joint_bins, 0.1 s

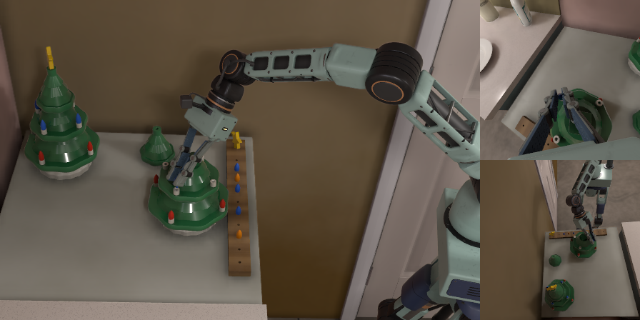R joints -11 44 -30 77 -116 -61 86, 713 58 182, 37 48 -80, 79 -61 0, 12. Torso joints 418. Camera 434 1155 1269, 9 -73 -67, -98 -18 6

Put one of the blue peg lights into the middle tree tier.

128 129 128 127 128 128 128 0 128
